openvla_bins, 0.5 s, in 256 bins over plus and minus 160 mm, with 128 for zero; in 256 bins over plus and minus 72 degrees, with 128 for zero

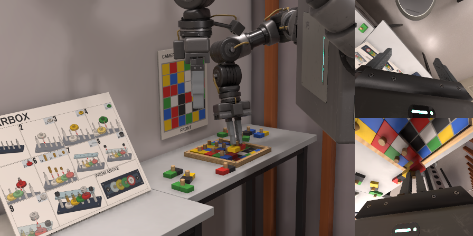R 185 71 1681, 13 99 -6, 93 -11 34, 12. L 40 -44 1075, 3 97 23, 0 23 -97, 110. Base. Camera 539, -3 -97 -23

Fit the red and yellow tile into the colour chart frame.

129 140 131 128 128 128 0 128 128 128 128 128 128 255 128 128 128
